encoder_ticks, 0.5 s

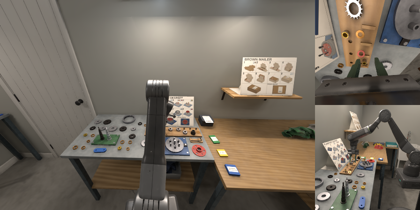R joints 10 50 67 21 68 65, 626 -83 940, -1 34 -94, -99 -10 -3, 40. Torso joints 484. Base. Camera -77 -9 1553, 87 -8 -49, -9 -100 0
2158,2614,2813,2285,2823,2793,40,484,0,0,2048

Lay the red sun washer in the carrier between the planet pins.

2144,2654,2765,2324,2832,2827,40,484,0,0,2048
